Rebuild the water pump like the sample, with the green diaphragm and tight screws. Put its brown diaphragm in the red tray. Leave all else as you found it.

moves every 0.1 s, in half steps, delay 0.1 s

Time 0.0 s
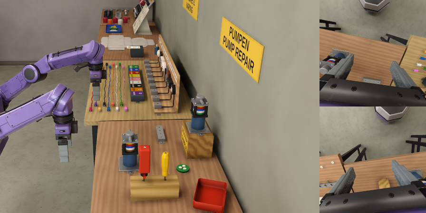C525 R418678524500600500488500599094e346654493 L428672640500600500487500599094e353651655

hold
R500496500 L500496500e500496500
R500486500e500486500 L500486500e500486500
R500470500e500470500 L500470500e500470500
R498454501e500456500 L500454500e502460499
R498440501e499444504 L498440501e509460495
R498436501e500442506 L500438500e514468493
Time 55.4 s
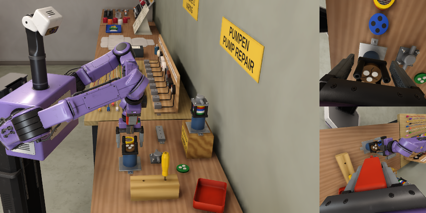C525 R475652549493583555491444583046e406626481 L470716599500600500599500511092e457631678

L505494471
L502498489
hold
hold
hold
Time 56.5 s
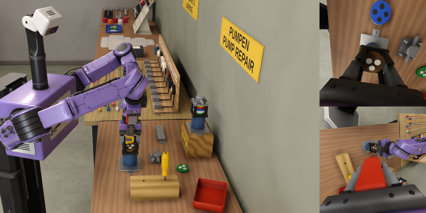C525 R475652549493583555491444583046e406626481 L470715593500600500599500511056e459629671

L500480500
L500460500
L500442500
L500430500e482476510
L500428500e482478510
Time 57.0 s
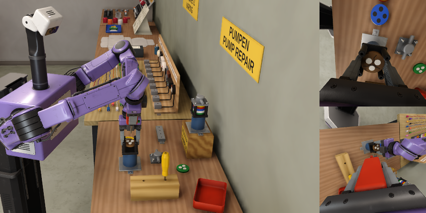C525 R475652549493583555491444583046e406626481 L470707593500600499599500511056e457627672

L498444501
L498462501
L498482501
hold
hold
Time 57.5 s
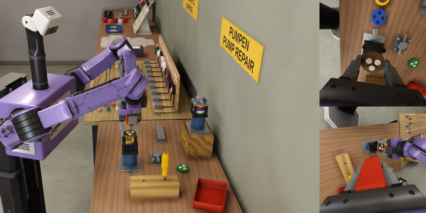C525 R475652549493583555491444583046e406626481 L470697593500600500599500511056e454623674

hold
B502500496
B508500484
B516500466
R502500495 B524499448
L504502492 B529498434
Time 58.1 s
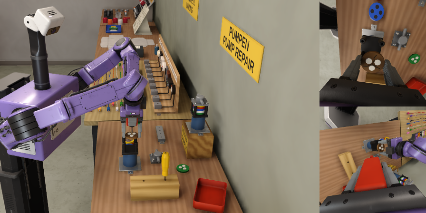C525 R476652543496583555495445583046e405626479 L473697587500600499600500505056e460623670

R501500491 B533498427
R498498494 B533498428
B532498432
L499498503 B527498441
B520499455
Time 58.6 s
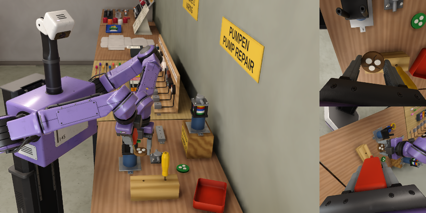C525 R476652511509583555516444582046e391626468 L484697555499600500598501481056e490623640

L499498503 B512499474
R496496506
R497496510
L501498508
hold
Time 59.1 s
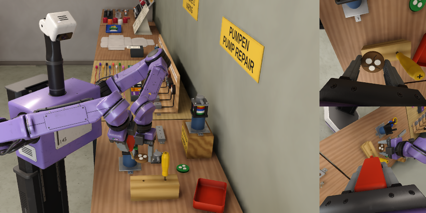C525 R474652503513583554521444580046e386626465 L485697546499600500597501475056e499623628

R501498497
hold
L497500499
hold
hold
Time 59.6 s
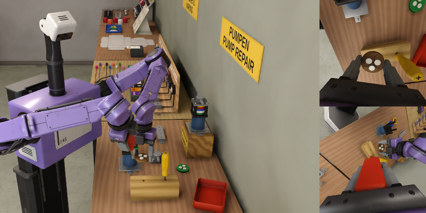C525 R474652504513583554521444580046e386626465 L485697547499600500597501475056e499623628

hold
hold
L500488500
L498472501
L500442500
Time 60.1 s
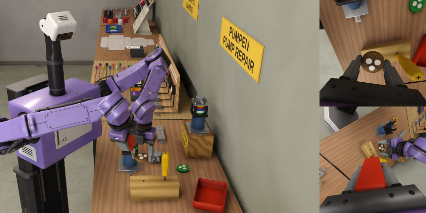C525 R474652504513583554521444580046e386626465 L485697547499600500597501475056e498623628

L504418501
L523400498e479474514
L545398497e484480510
L576418494e496494501
L599444493e504504492
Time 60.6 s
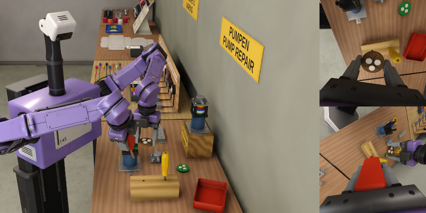C525 R474652504513583554521444580046e386626465 L490677547499600499597501475056e495617631

L616478491e514518485
L622502491e520526478
L619528490e525534474
L616544491e528540471
L609560491e528546471
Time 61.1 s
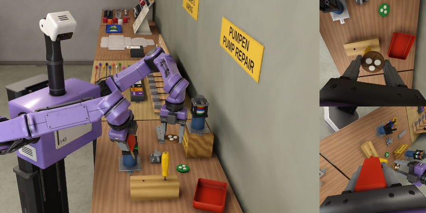C525 R474652504513583554521444580046e386626465 L516675545499600500597501475056e497621627

L603570491499498498500e527550469
L597582491e527554469
L591588493e525556468
L588592492e522558465
L585594494e518562462
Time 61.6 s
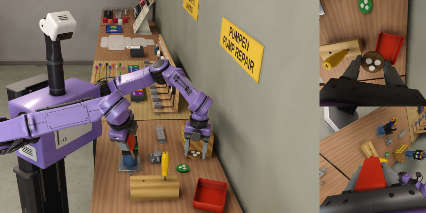C525 R474652504513583554521444580046e386626465 L538691543499600500597501476056e504632620

L578598494
L568604495
L553604494
L537600496
L518580498
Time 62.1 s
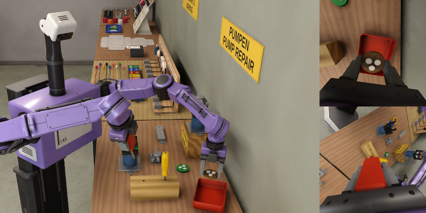C525 R474652504513583554521444580046e386626465 L554713541499600500597501476056e507646611

L506556500
L500528500
hold
hold
hold
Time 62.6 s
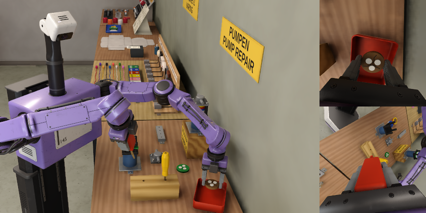C525 R474652504513583554521444580046e386626465 L556723541500600500597500476056e507652608

L500512500
L500526500e502518499
L498548501e503528497
L500558500e502530493
L500554500e500526494
L500538500e500518494
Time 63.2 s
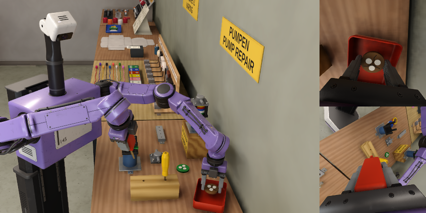C525 R474652504513583554521444580046e386626465 L556730541499600500597501476056e508656607

L498518501e502512499
L498506501
hold
hold
L501500502500500500510
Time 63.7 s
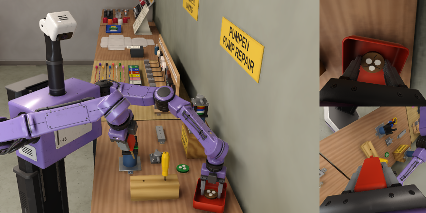C525 R474652504513583554521444580046e386626465 L556735541500600500597500476056e508658607

hold
hold
hold
L498498501
L500488500
L500470500
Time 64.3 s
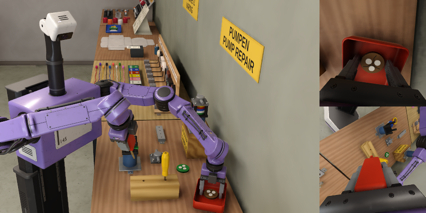C525 R474652504513583554521444580046e386626465 L556735541500600500597500476066e508658607

L500440500
L496418506500498500500
L480418528500494500500
L466434559500486500505
L450466587500480500500e505454617
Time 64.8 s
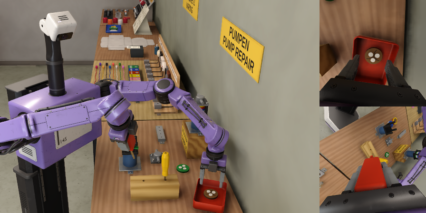C525 R474652504513583554521444580046e386626465 L554721544500600500598500478069e508651610

L442492605500476500503e500468627
L435512612501476502500e493482630
L435516612501476502503e484488624
L435516612501474502500e477498621
L437516609503474501500e471510616
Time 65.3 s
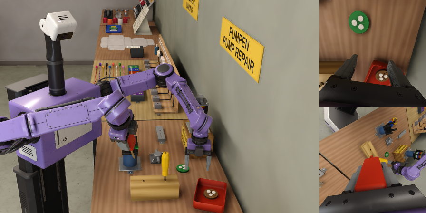C525 R474652504513583554521444580046e386626465 L541720567501600499600499496077e507643638

L440526600503476501500
L450538586501482502500
L467544556501488502500
L483540529501494502503
L493526509
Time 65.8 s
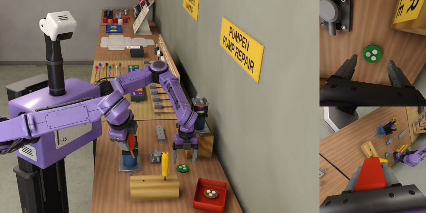C525 R474652504513583554521444580046e386626465 L531726585500600499599500511080e501647660

hold
hold
hold
hold
hold
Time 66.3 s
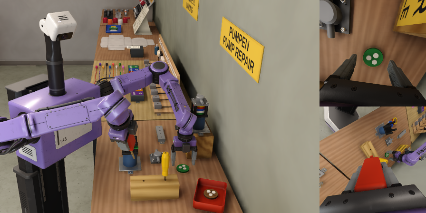C525 R474652504513583554521444580046e386626465 L530729586500600500599500511080e501648661

hold
L500512500500500500491
L502526499500500500489
L501536502
L501534502
L500522500
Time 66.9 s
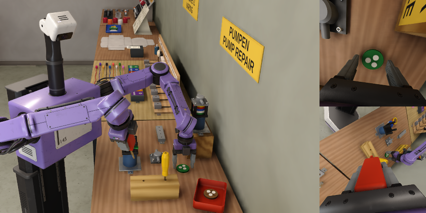C525 R474652504513583554521444580046e386626465 L530733586500600500599500511069e502649659

L500510500
hold
hold
L500500500500500500484
L500500500
hold
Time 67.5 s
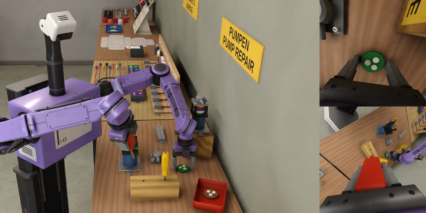C525 R474652504513583554521444580046e386626465 L530736586500600500599500511067e502649659

hold
L498494501
L498482501500500500496
L500460500
L500434500
L500408500e486484520
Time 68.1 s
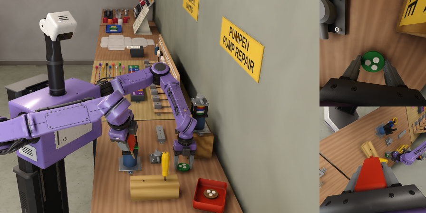C525 R474652504513583554521444580046e386626465 L530733586500600500599500511056e501649659

L498392501e484480521
L491384499
L480382497502502499500
L455394493502506499500
L428414487500512500500
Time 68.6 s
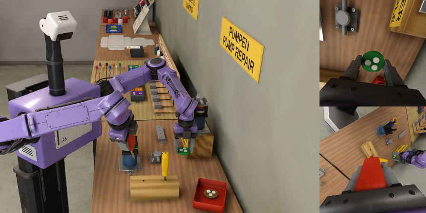C525 R474652504513583554521444580046e386626465 L529710586500600500599500511056e498643663

L404442481501516502500
L390466475501518502500
L386484466501518502500e499476485
L390492452500520500500e507470466
L400494433501520502500e513456440
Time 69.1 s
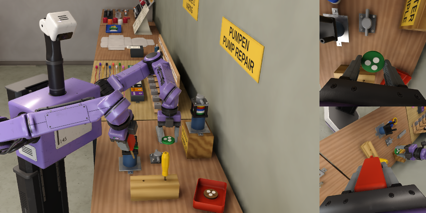C525 R474652504513583554521444580046e386626465 L509697581501600500600499500056e495637664

L413494416501522502500e516448414
L429496402499520503500e517450399
L444496390498520501500e516458384
L455498391498518501500e512468383
L461498395498518501500e508478389
